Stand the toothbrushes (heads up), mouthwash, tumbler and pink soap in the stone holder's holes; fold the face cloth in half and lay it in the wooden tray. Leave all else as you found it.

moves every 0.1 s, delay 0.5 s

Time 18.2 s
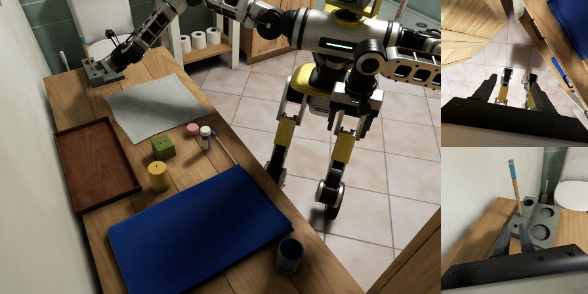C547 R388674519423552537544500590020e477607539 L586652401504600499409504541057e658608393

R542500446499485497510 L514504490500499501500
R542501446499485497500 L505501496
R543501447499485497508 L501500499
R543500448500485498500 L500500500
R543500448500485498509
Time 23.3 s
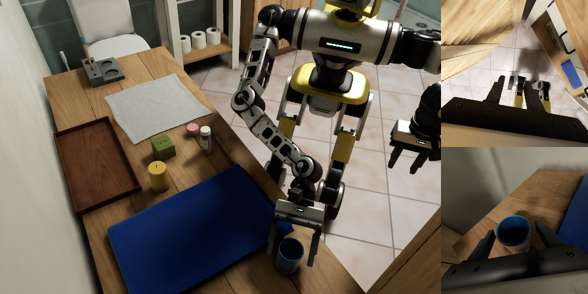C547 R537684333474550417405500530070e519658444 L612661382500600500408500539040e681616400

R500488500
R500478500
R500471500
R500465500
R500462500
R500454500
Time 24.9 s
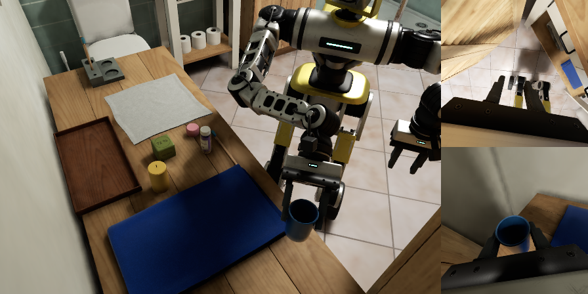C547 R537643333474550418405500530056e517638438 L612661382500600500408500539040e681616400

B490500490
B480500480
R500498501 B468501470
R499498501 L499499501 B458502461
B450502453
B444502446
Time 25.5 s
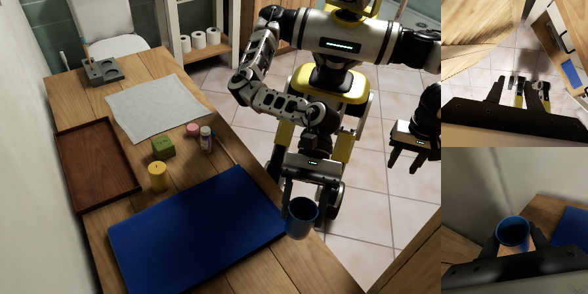C547 R534643337472550418405500532056e517638441 L611661385500600501409500541040e681616400

B440503441
R500499501 L500500500 B437504439
R500500501 B435504438
B436504438
B438504440
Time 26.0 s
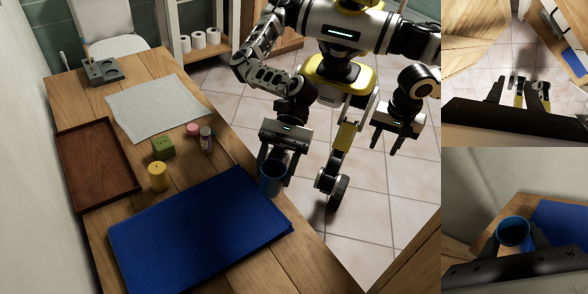C547 R521642369460550423411500546056e520638476 L604661404500600500416500555040e675616409

B443503444
B449502450
R500500499 B457502458
B466501467
B475501476
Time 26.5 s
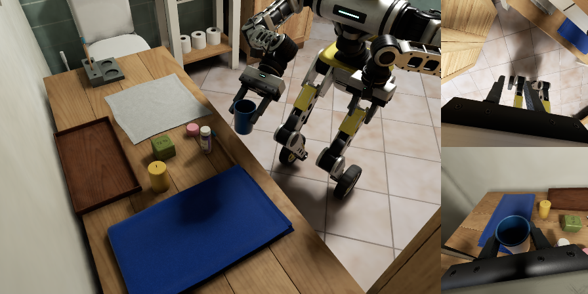C547 R511642422443550434424500565056e534638526 L599661436501600500431500573040e670616424

R500501499 L500500499 B486500486
R501501498 L501500499 B497500495
R500501498 B508500499
B517500498
B526500496
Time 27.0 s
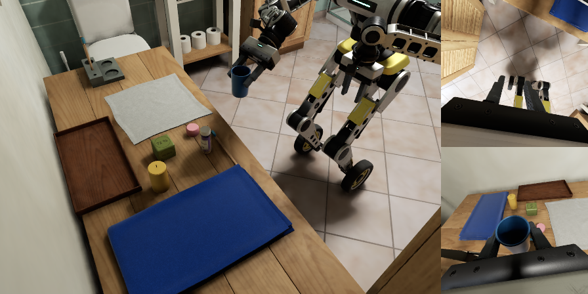C547 R511642457434550444435500576056e550638554 L601661457500600500444500583040e668616434

B535500495
B543499493
B550499492
B556500491
B561500491
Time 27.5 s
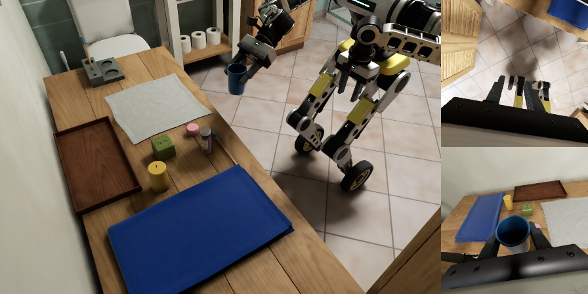C547 R503642453433550445436500577056e545638553 L593661453500600500445500583040e662616431

B564499490
B566499490
B567499489
B567499489
B565500490
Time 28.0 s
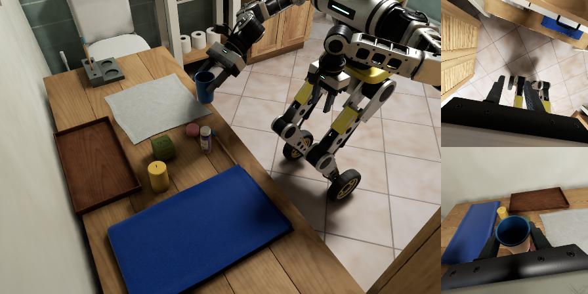C547 R478642443432550447439500579056e521638540 L567661440500600500447500585040e634616415

B561500491
B556500491
B550499492
B543499493
B535500495
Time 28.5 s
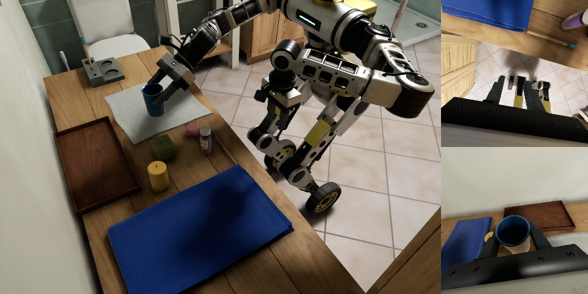C547 R442642430430550450442500581056e489638525 L531661423501600500450500587040e597616395

B526500496
B517500497
B508500499
hold
hold
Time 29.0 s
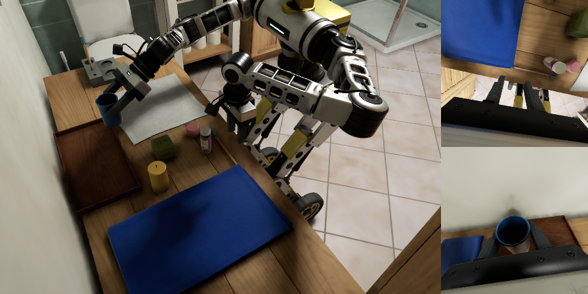C547 R415643420428550452444500583056e466638515 L504661411501600500453500588040e570616382

hold
hold
R499502510501501499500
R498505522501501498500
R496510538502502497500
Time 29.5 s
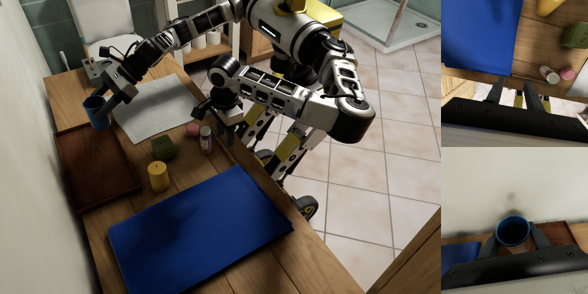C547 R412642419428550452445500583056e462638513 L501661410500600500453500588040e566616380

R495514551503503496500
R494515558502504496500
R494516561501504497500
R495516562501504498500
R495515562501505499500
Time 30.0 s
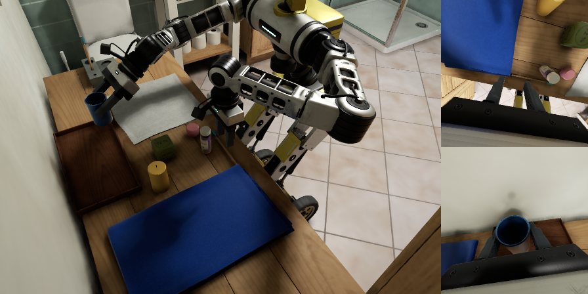C547 R411645429428553454446500584056e459641521 L501661410500600500453500588040e566616380

R495515561500505500500
R495515562500505500500
R495515562500506501500
R495515562499506502500
R495514562499506502500
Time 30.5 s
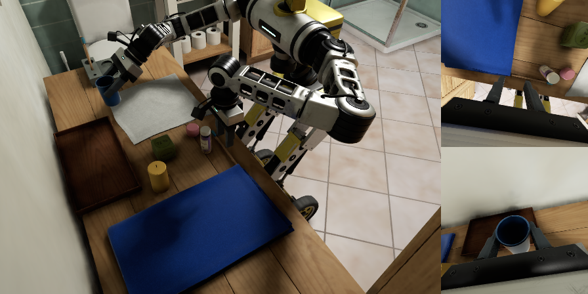C547 R409653462428557461453500588056e455650550 L501661410500600500453500588040e566616380

R495514562499506502500
R496514562499506502500
R496514561500506502500
R496514561500507502500
R495513559500507502500
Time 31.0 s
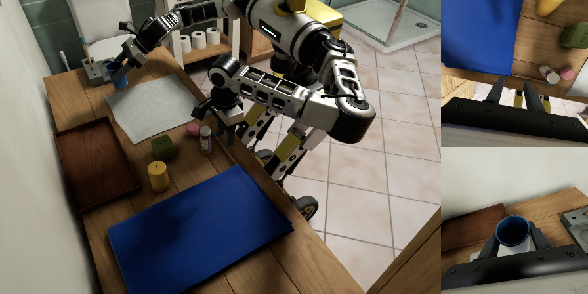C547 R406661496422554468462501592056e462651582 L501661410500600500453500588040e566616380

R496511551500505501500
R497509542500504500500
R498507529501504500500
R499504517
hold
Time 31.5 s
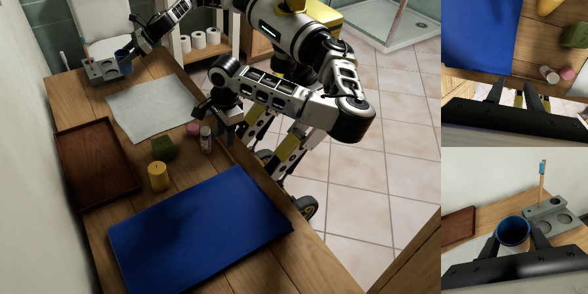C547 R404669530417551477473500596056e479638608 L501661410500600500453500588040e566616380

R500500502
hold
R500500500
hold
hold
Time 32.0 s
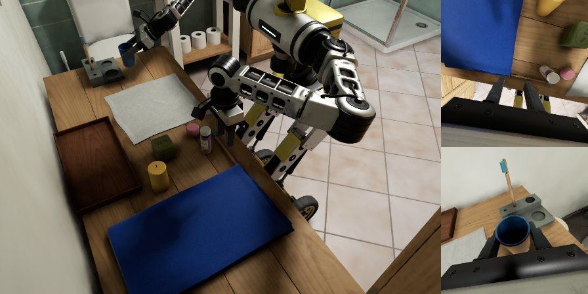C547 R403672544416551481478500598056e486628614 L501661410500600500453500588040e566616380

R493500498
R484500496
R475501494
R469502493499500501500
R467504493
R471506493
R481511495
R490515498
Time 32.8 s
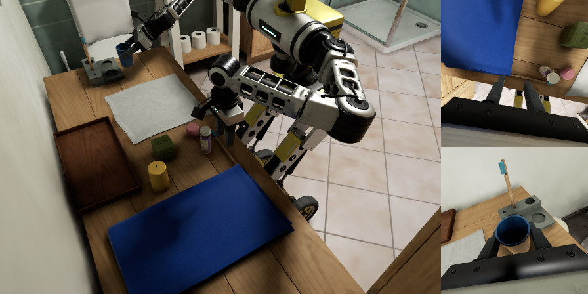C547 R398672543416551481478500598056e483633612 L501661410500600500453500588040e566616380

R496516500
R499513500
R501508500
R501505500
hold
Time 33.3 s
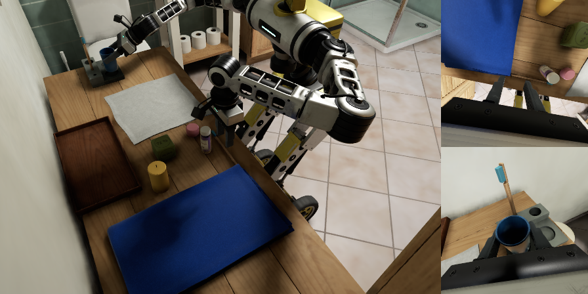C547 R384677539416550481478500598056e477643605 L501661410500600500453500588040e566616380

hold
hold
hold
R500500500500500500516
hold
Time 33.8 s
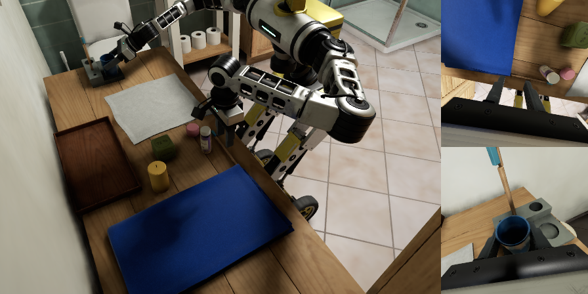C547 R383682539415550481478500598056e477645604 L501661410500600500453500588040e566616380

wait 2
R501499500
R509495502
R519489503
R533485498501499498500
R544484488502496495500
R547489472504492492500
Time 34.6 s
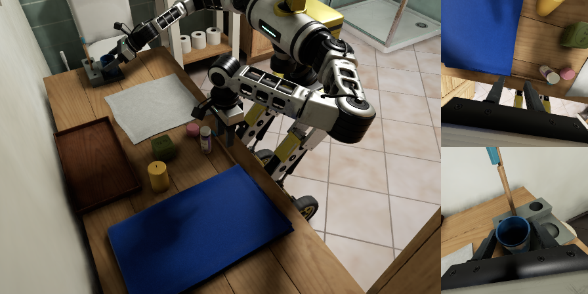C547 R383682539415550481478500598072e477645604 L501661410500600500453500588040e566616380

R545495458505489490500
R544499450505488489500
R544500448504486490496
R544500448504485491500
R544499449504485492497
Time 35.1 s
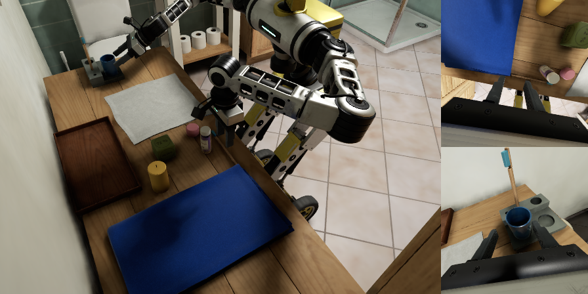C547 R402675534420556478472499596072e480637609 L501661410500600500453500588040e566616380

R545499450503484493500
R545498451503484494500
R545498451502484495500
R546497451501484496495
R546497453501484497500
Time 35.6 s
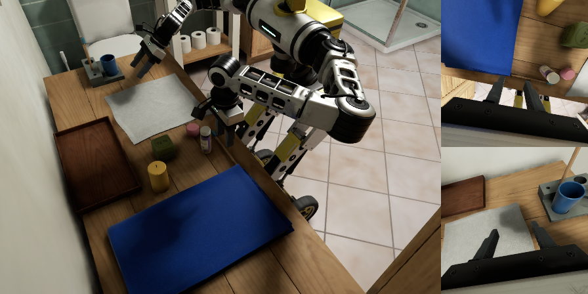C547 R424675509437570466450498587065e470648596 L501661410500600500453500588040e566616380

R547497453500484498500
R547497454499485499500
R548496455498485500500e499511449
R548496455497485501500
R548496457496486502500
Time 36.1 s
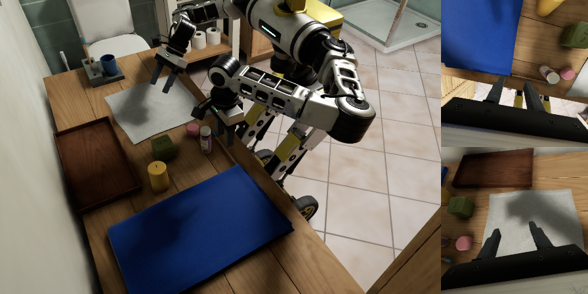C547 R452673479459577452424500565060e461657572 L501661410500600500453500588040e566616380

R542496463496488503500
R535497470496490502500
R523498480496493501500
R513499489497496501500
R506500496
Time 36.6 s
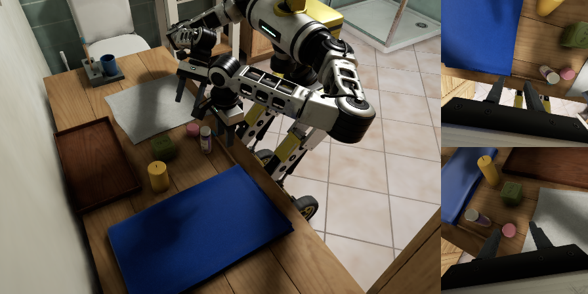C547 R478671454473575439409501541060e460661544 L501661410500600500453500588040e566616380

R502500499
hold
hold
hold
R498504496
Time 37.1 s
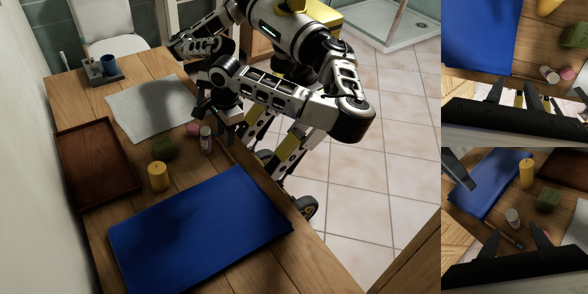C547 R490670444478571433405500531060e462662534 L501661410500600500453500588040e566616380

R497509492
R496515487e506508497
R495518483
R494519481
R494519482
R495516485
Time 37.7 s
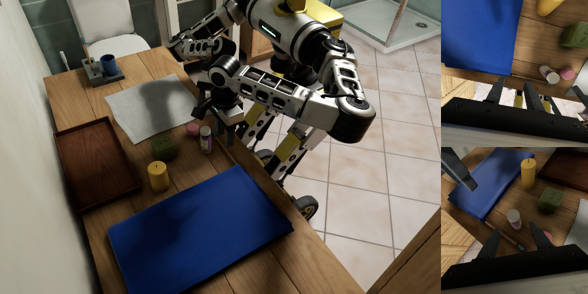C547 R489672442478571433405500531060e463662533 L501661410500600500453500588040e566616380

R496512489
R498508493
R499504496
hold
hold
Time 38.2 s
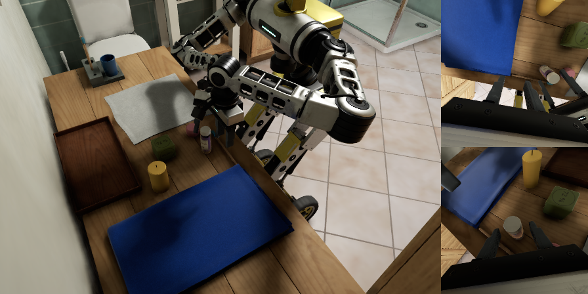C547 R486682433478571433405500531060e466666530 L501661410500600500453500588040e566616380

R500500500500500500463
hold
hold
hold
hold
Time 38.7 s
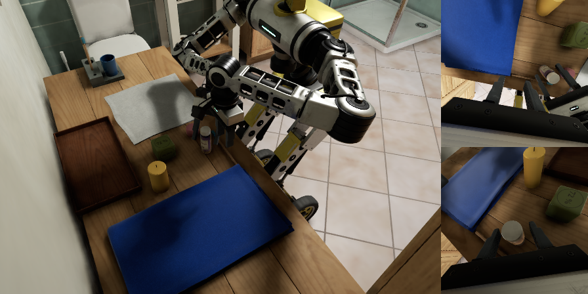C547 R486685431478571433405500531058e466666530 L501661410500600500453500588040e566616380

hold
R500494501
R500487501
R500477500
R499471500
R493471505501503502500e495488493
R485477514502507505500
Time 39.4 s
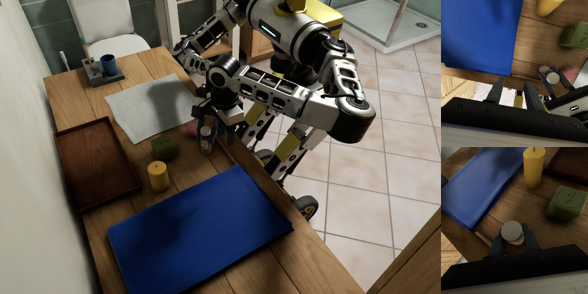C547 R486683431478571433405500531033e466666530 L501661410500600500453500588040e566616380

R471487527502512508500
R458495539502516511500
R452497546503518512500
R452497548503518511500e491495534
R453497548503517510500e493496537
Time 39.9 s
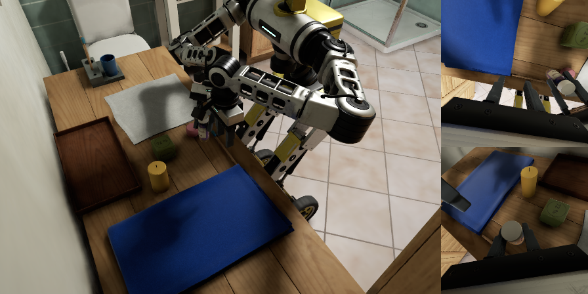C547 R482670434472571435407496536033e463660527 L501661410500600500453500588040e566616380

R453496549503516510500e494494539
R454495549502515509500
R455493549501514507500
R456492550501514506500
R456492549501513506500
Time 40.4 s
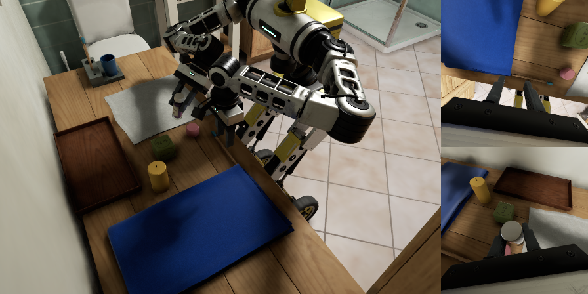C547 R458668458440564452425477562033e457656545 L501661410500600500453500588040e566616380

R457491549501512505500
R457490550500511504500
R458490550500510504500
R459489549500510503500
R459489549499509502500
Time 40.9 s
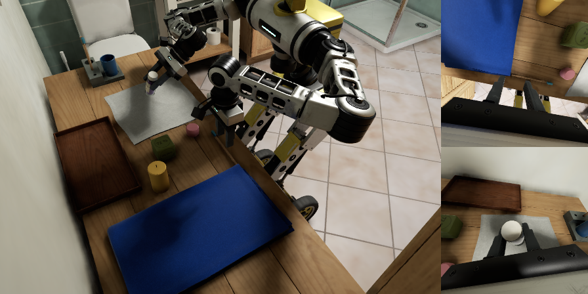C547 R430664489421555474450466579033e457650569 L501661410500600500453500588040e566616380

R460490549498508501500
R460491549497507499500
R460491548497506498500
R460493548496506497500
R460496547494505495500
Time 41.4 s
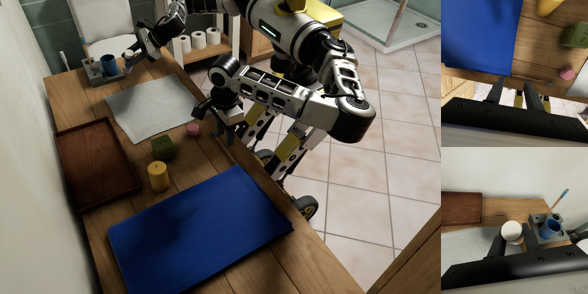C547 R407658516415551489467464588033e464642591 L501661410500600500453500588040e566616380

R460503545492504491500
R462510540490504489500
R471519528488504488500
R481526515488504488500
R490522505491503491500
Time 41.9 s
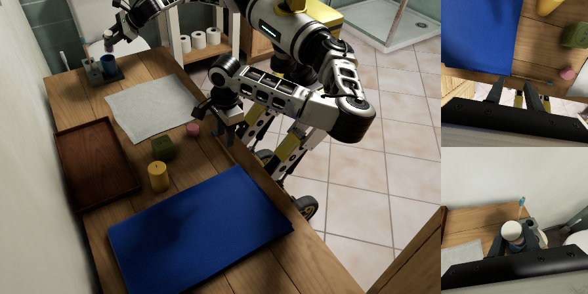C547 R387655540417555494475473593033e473634603 L501661410500600500453500588040e566616380

R496514500494502494500
R499507500
R500502500
hold
hold
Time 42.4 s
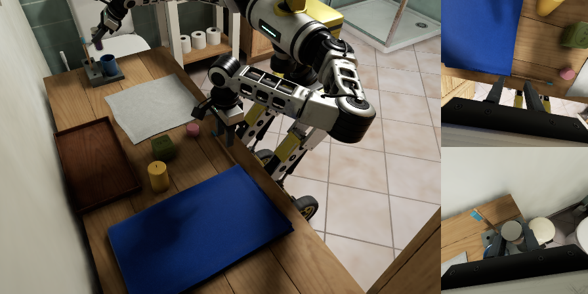C547 R373664554429569486478497598033e471635601 L501661410500600500453500588040e566616380

hold
R493500498
R485500496
R477502494
R472505493
R477511494
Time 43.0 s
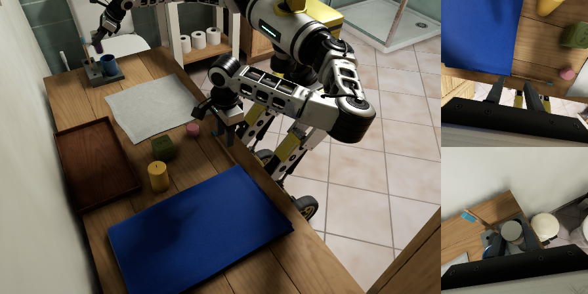C547 R372666554431571485479500598033e471636601 L501661410500600500453500588040e566616380

R486515497
R494516499
R498517500
R500516501
R501516500
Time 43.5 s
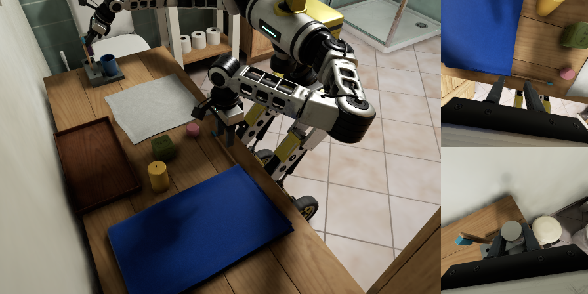C547 R361669551431571485479500598033e463639590 L501661410500600500453500588040e566616380

R500514500
R500512500
R500509500
R500505500
hold
